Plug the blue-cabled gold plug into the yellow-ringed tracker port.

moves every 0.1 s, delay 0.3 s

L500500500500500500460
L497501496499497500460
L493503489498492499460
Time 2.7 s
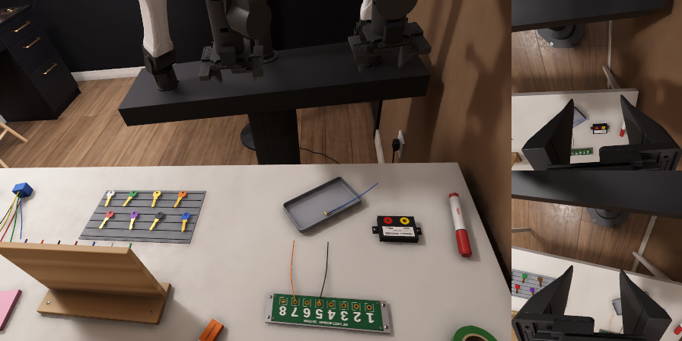C544 R486591418501600500600499496075 L556592408501600499600499494075

L488505481497486499468
L483508473496479499500
L476512462496472499500
L470516452494464499500
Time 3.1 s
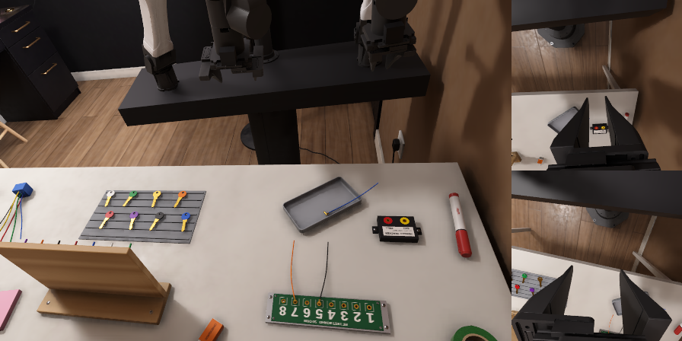C544 R486591418501600500600499496075 L556592408501600499600499496015

L465521445494456500500
L460527439494448500500
L457532434494443500500
L455536431493439500500
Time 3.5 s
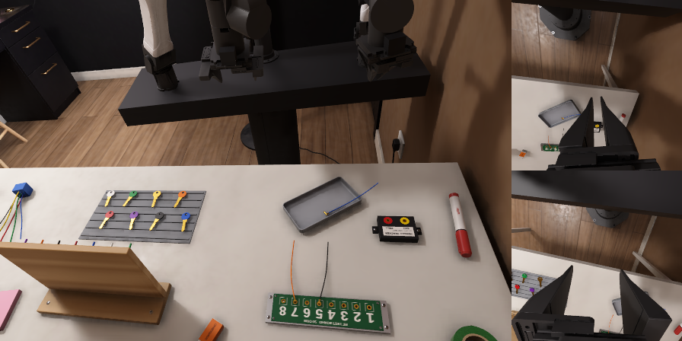C544 R486591418501600500600499496075 L551595401502600499599498515012

L455539429493438501500
L456541428493436501500
L457544428493436501500
L459546428493435502500
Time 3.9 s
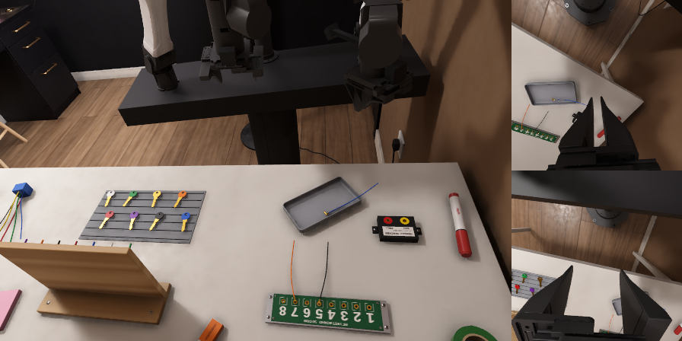C544 R486591418501600500600499496075 L541603386503600498584499555012

L462549432493437502500
L466550437493440502500
L471548445494445502500
L477545453494452502500
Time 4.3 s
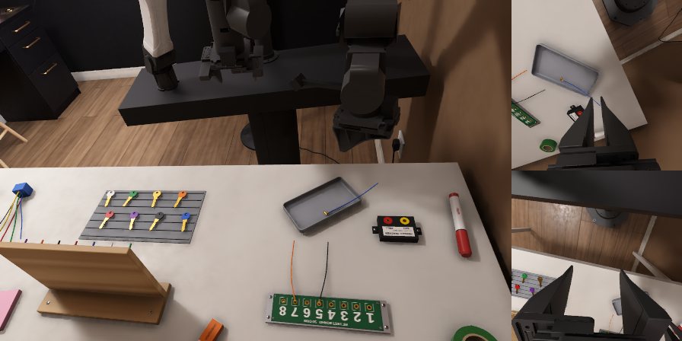C544 R486591418501600500600499496075 L531614370504600496548502588012

L484542466496462501500
L491540482499474499500
L496534492501484498500
L498527497
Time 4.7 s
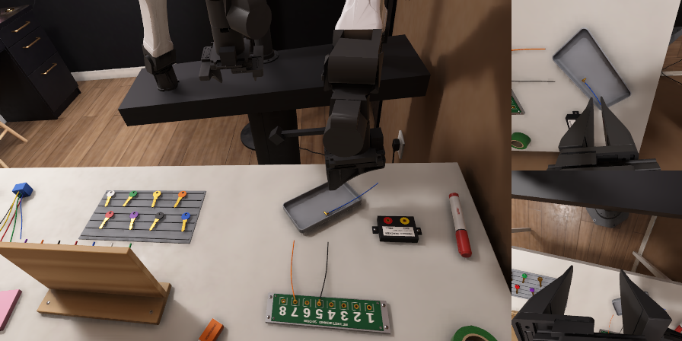C544 R486591418501600500600499496075 L523627357504600495506505600012

L499521498
L500515499
hold
hold
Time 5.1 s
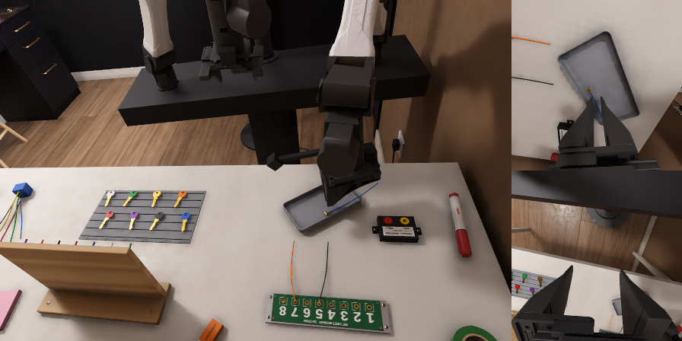C544 R486591418501600500600499496075 L522634355505600497490504599012

hold
L501512504502499498500
hold
hold
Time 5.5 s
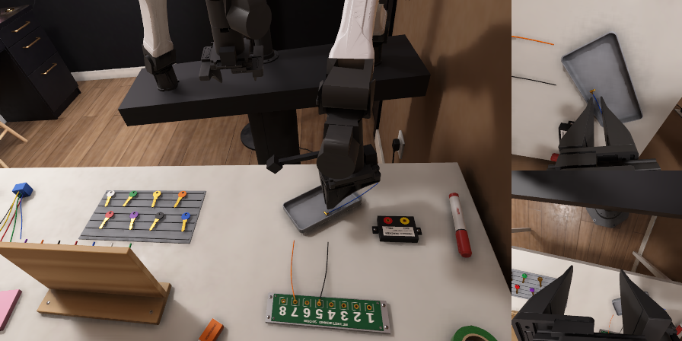C544 R486591418501600500600499496075 L522634354505600495488505599012

L502514503
L502517501501499497500
L502519499500499497500
L502520498
L502518497
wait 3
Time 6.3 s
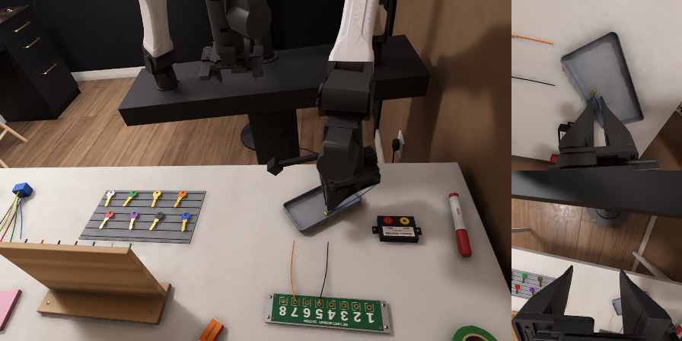C544 R486591418501600500600499496075 L522636354506600495488505599012

L501511500
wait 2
L501511500500500498500
L500511498
L501512499
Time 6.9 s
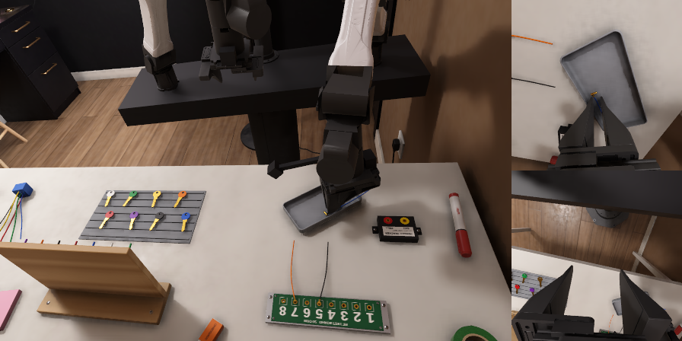C544 R486591418501600500600499496075 L522637353506600494488506599012

L501514501
L501516502501500498500
L501516503
L502517504502499498500
hold
L502517505
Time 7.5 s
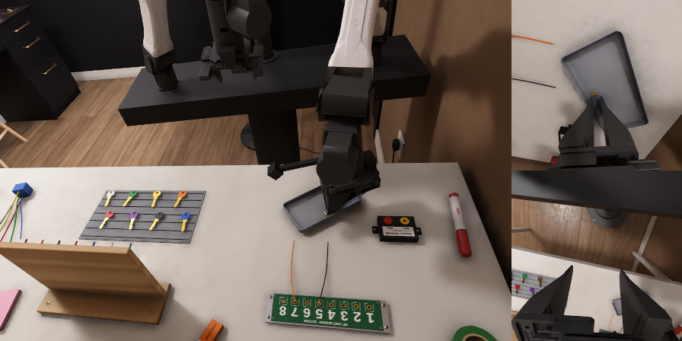C544 R486591418501600500600499496075 L522637353506600494488507599012

hold
hold
L502516505502500497488
hold
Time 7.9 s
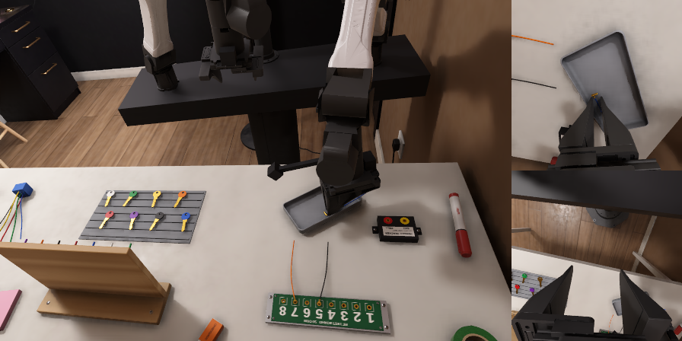C544 R486591418501600500600499496075 L522638353506600494488507599012

hold
hold
hold
hold
R510508493500504496460 L500494499500500501500
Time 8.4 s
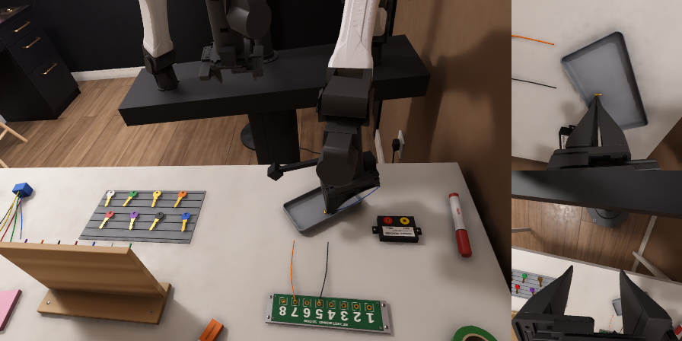C544 R486591418501600500600499496075 L522638353506600494488507599001

R520516485499508492460 L499475496499500504500
R535522474498513485460 L500470503502501508500
R548527464496517478476 L501467513507501512500
R560530451495520471500 L503462520510501519500
R568528441493522465500 L506458523512499525500
R574520432491522460500 L508457527515497532500
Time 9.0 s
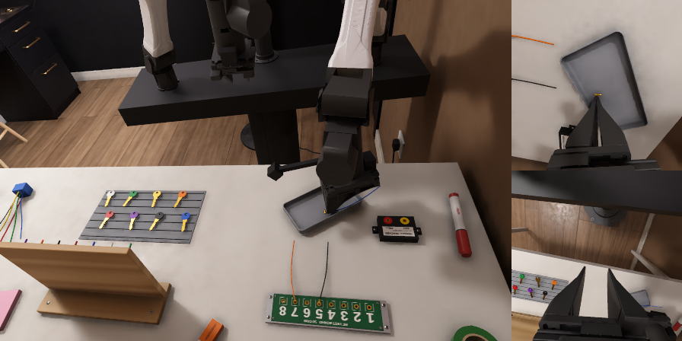C544 R488592417505600498600495494028 L523637353506600494488506599001

R576511426489521456500 L509458532517496537500
R572502426488520454500 L507456534518495542500
R566494428488517453500 L504451532517493546500
R557487432488515454500 L503442528513491548500
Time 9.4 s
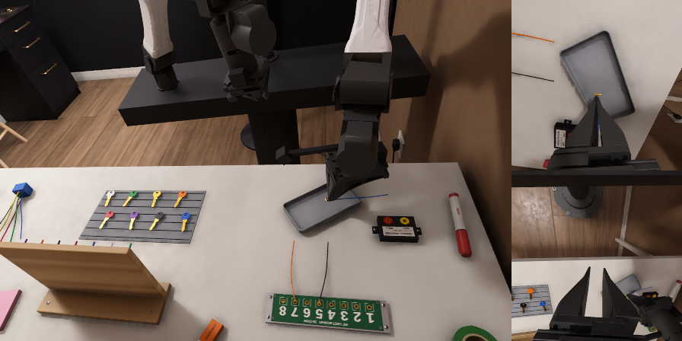C544 R501599405526596491594473479020 L525630356491600502486497599001

R549482438488511456500 L503434521510489550500
R541481446488508461500 L505429514506487549500
R534483455489505468500 L507429508503486546500
R532486468491502476500 L508436504500487539500
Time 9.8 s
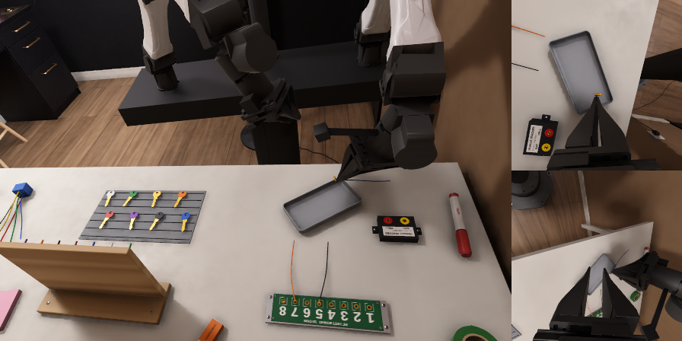C544 R516600388554581476575441469020 L530623364460590515483476596001

R531489480493500483500 L508447502499489531500
R526496487495500490500 L506460501498492522500
R520500489 L503472501498495514500
R516500491497501497500
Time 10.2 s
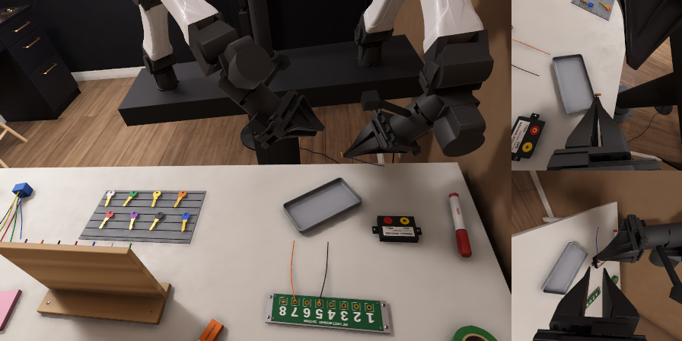C544 R525596376572559464552419472020 L533610367429569513481464591001

hold
hold
hold
L500488502
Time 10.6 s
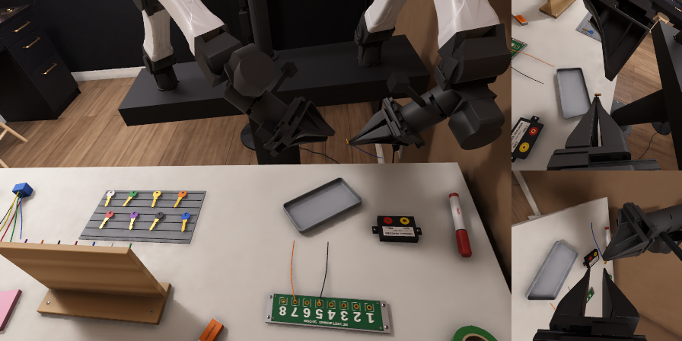C544 R529596373576554463547416474020 L535604367419557508481461590001

hold
hold
R506505497501501500500
R508509499504502501500
R512509499
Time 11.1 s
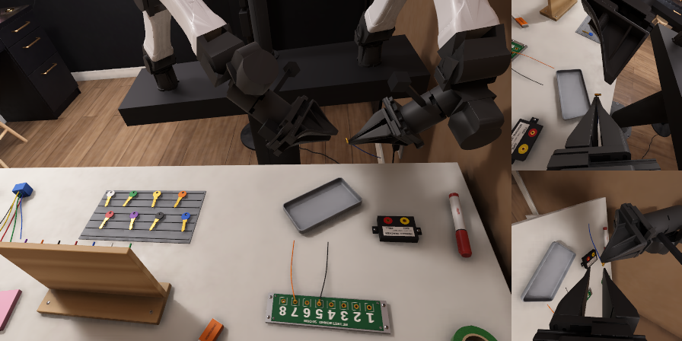C544 R530595373576553462547415475020 L535603367418556508481461590001

R517509498505503501500
R520510498
R521510497504502501500
R519508495502501500500
R516506492500501499500
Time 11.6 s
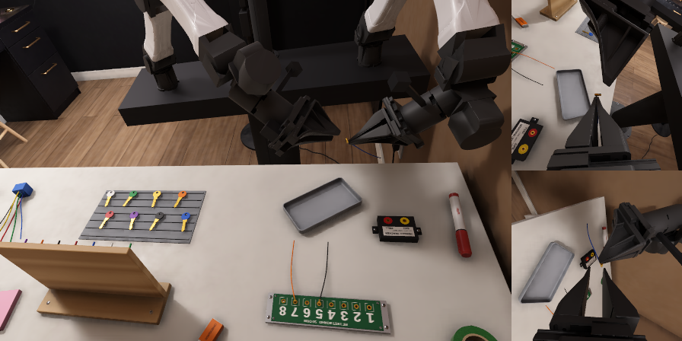C544 R532595373576553462546415474020 L535603367418556508481461590001

R512506492499501499500
hold
hold
hold
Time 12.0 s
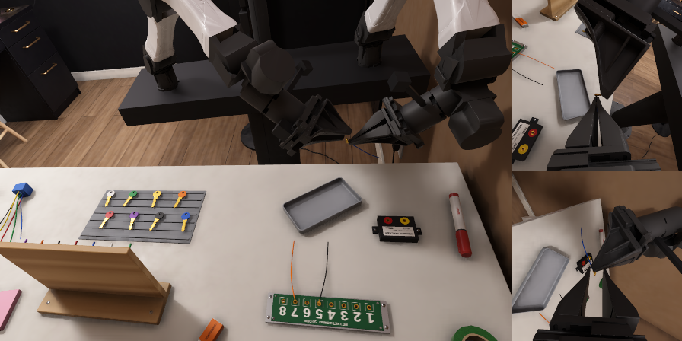C544 R537595372577552462545415474020 L535603367418556508481461590001

hold
hold
L501489499496499502500
L502489496494499503500
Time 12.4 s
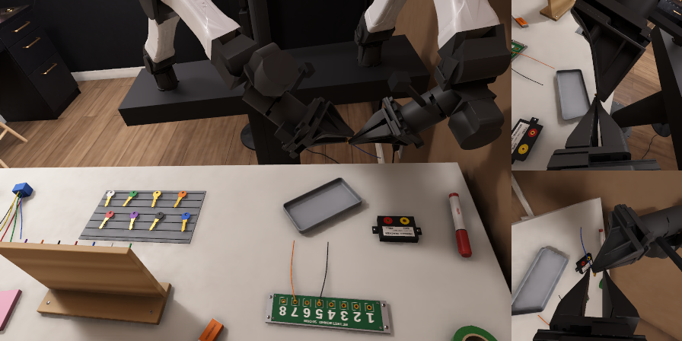C544 R538596372576552462545415474020 L535603367418556507481461590001

L503489496
hold
L503489497495499502500
hold
L501490498
hold
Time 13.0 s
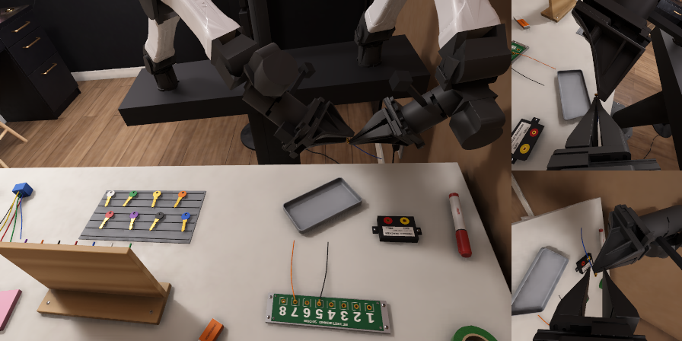C544 R538596372576552462545415474020 L535603366417556507481462590001

hold
R506503496500501499480
hold
hold
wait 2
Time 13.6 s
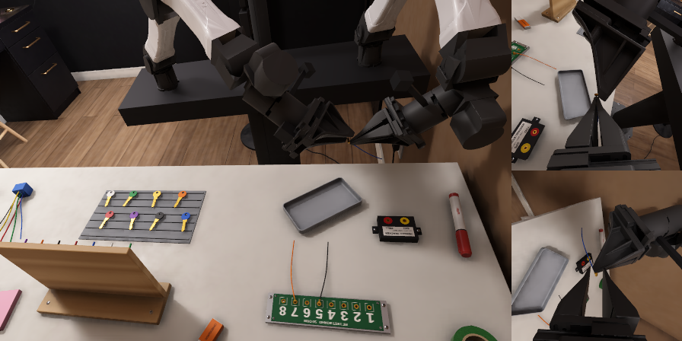C544 R538596372576552462545415474016 L535603366417556506481462590001

hold
L501490498496499502510
L501490499496499502507
L499489500
hold
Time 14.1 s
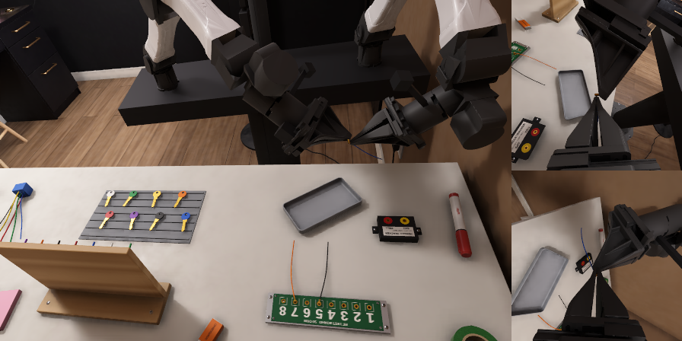C544 R538596371576552462545415473002 L535603366417556506481462591001

L501492501498500501500
L505498502500502500500
R503496497494498498500 L508497502500503501500
R499483497485492496500 L511492501497504504500
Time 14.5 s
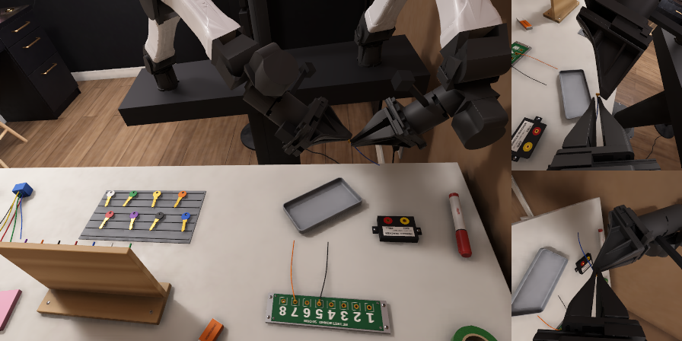C544 R538596372577552462544415473002 L535603366417556505481463591006

R497486498474485495500 L514490499492506507508
R495505501464476497500 L514491499487510509500
R494516504453468498500 L510497501481517507500
R492516502441462498500 L504503503475525503500
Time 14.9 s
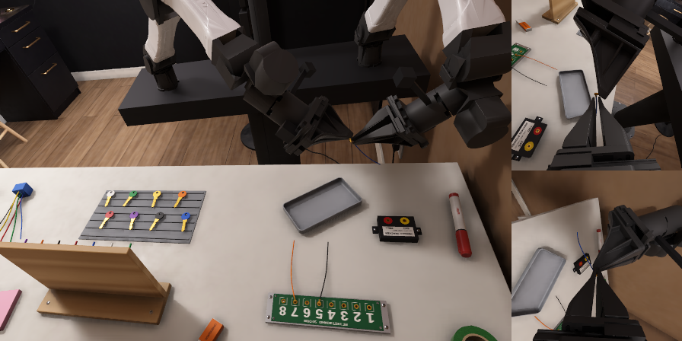C544 R538594371578550461544413477002 L537602366417556506482464592006

R495508498429458496500 L500500503468530496500
R499502495422454495500 L500491502462533489500
R500503496419453495500 L501486500460532481500
R499508498421452496500 L500486496462528475500
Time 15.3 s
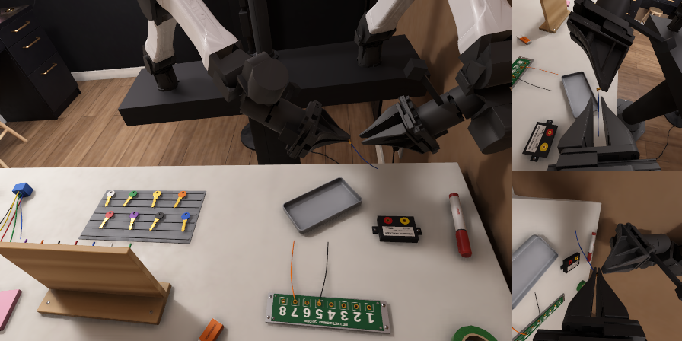C544 R536597371586537466543411515002 L540601365416554508494478597014

R499507497427454496500 L500489497469523472500
R498506497436459496500 L499492501477516473500
R498505497449467497500 L498492501483510477500
R498507497466478499500 L497492501
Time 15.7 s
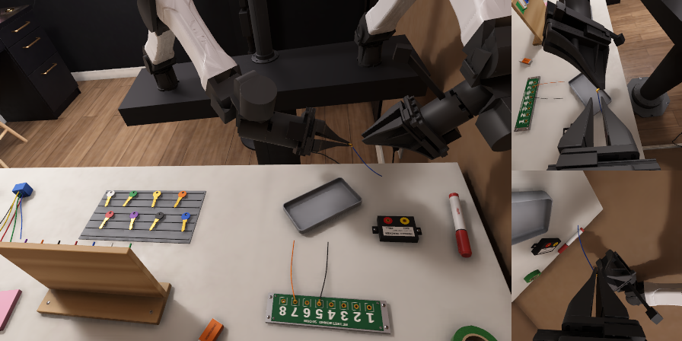C544 R535599370597518484524437574002 L539599363425566508517507598014

R498511499 L498495501492503490500
L499497501496501494500
hold
R499513500
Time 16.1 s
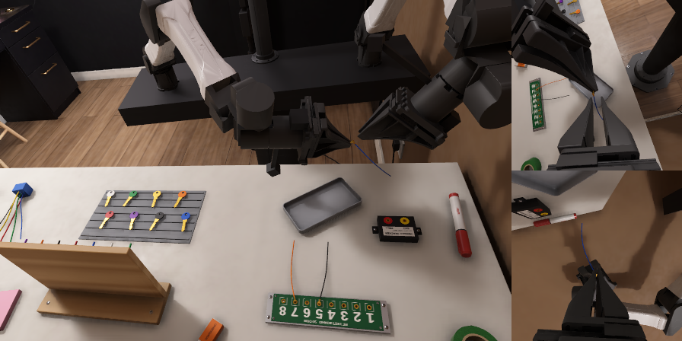C544 R535597368599511504499478598002 L537597364439579505530517594014

R499511499500498501500
hold
hold
L498504497500499498500
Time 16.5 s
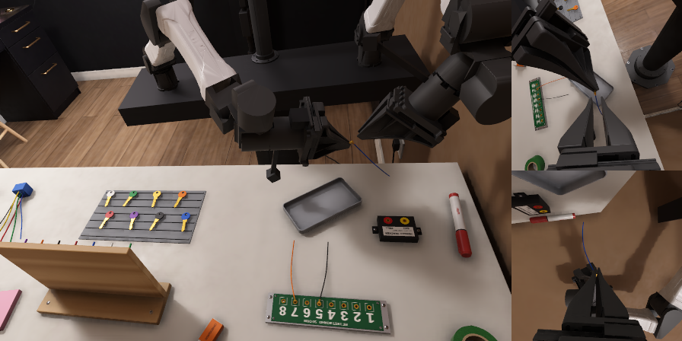C544 R535598369599512507495483598002 L537597364441580505531517593014

L496511493501499498500
L493518495504498498500
L491523498506498498500
L490520499505498499500
L489513500503499500500
L490504501501499501500
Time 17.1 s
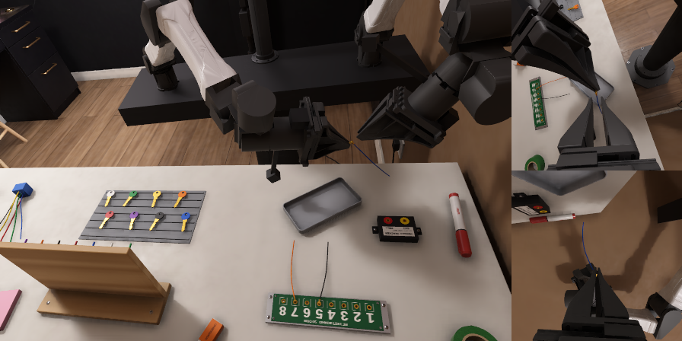C544 R535598369599512507495484599002 L537598364441581505531517594014

L491497502499499501500
L493494502
L494493501
hold
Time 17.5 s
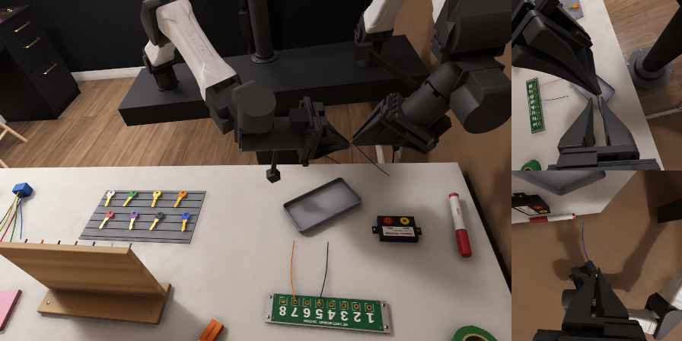C544 R535598369599512507495484599002 L535600364441580506530515594014

hold
R497508496501500501500 L496491498497500502500
R495508494 L496491496496500502500
hold
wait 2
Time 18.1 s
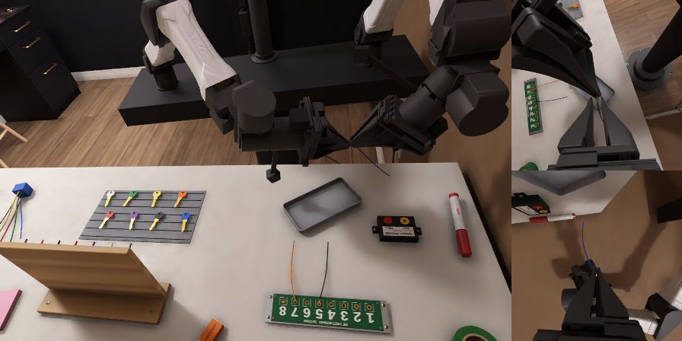C544 R535598369599512507495484599002 L534601364441580506530514594014

hold
hold
hold
L496491498497500502486
